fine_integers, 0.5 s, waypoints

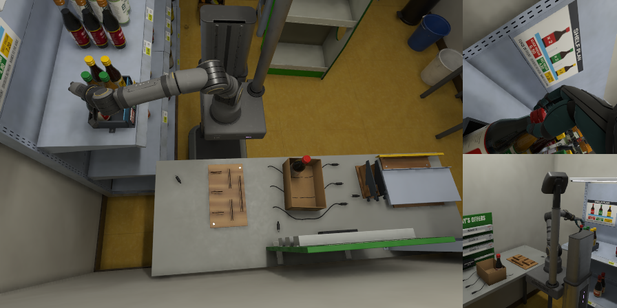R 127 -512 319, -41 -21 -89, -43 -82 39, 24, tips 11 21 105, 18 57 106, 2 58 108. Base. Camera 650 -109 1098, -34 11 -93, 7 99 9
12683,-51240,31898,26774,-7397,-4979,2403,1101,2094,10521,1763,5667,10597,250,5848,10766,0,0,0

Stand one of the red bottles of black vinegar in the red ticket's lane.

12613,-51234,31770,26782,-7399,-4984,5865,1480,100,10419,1715,7088,10600,248,7078,10723,-6,1,0
